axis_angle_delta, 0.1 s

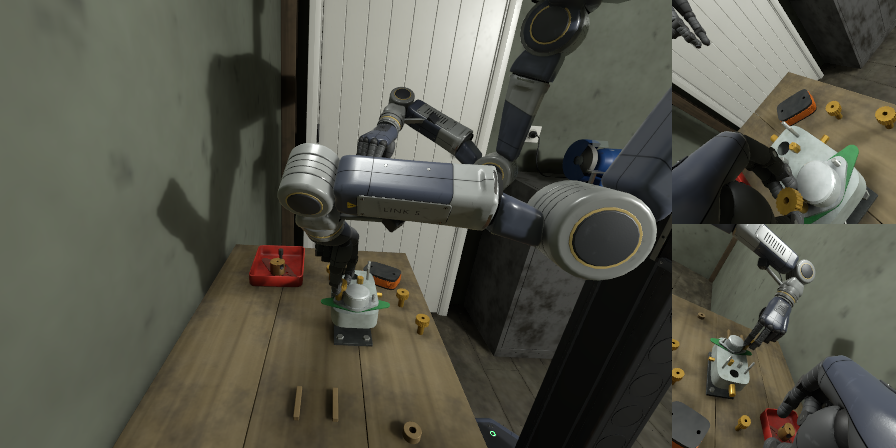R 396 -256 227, 16 26 -95, 48 82 31, 10, tips 15 29 125, 15 65 125, 6 43 74, -10 40 66, -21 39 59. L 490 37 115, 0 0 -100, 35 93 0, 17, tips 15 -31 124, 24 -64 125, 6 -64 125, -10 -42 56, -22 -42 51. Base. Camera 534 518 430, -6 -92 -39, -100 4 6

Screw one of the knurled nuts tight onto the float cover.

right position: 0.0 -0.1 0.0; gripper: 1.0; thumb: 0.0 -0.1 0.0; index: 0.0 0.0 0.0; middle: 0.0 0.0 0.0; ring: 0.0 0.0 0.0; little: 0.0 -0.1 -0.1
left position: 0.0 -0.1 0.0; rotation: 0.00 0.01 -1.00 13.0; gripper: 0.4; thumb: 0.0 -0.2 0.0; index: 0.0 0.1 0.0; middle: 0.0 0.1 0.0; ring: 0.0 0.1 0.1; little: 0.0 0.0 0.0
base: 0.0 0.0 0.0
